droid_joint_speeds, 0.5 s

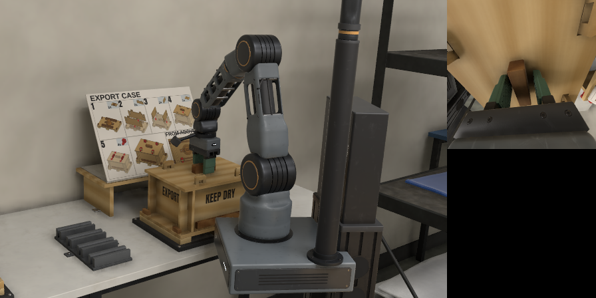R joints 68 9 124 -1 47 -98, 191 -330 195, -1 -1 -100, 51 -86 0, 42. Torso joints 519. Base. Camera 404 1455 748, -15 -95 -26, -99 14 5

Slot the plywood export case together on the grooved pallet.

[-0.02, -0.10, -0.03, 0.01, 0.14, -0.02, 0.56, 0.000, 0.000, 0.000, 0.000]
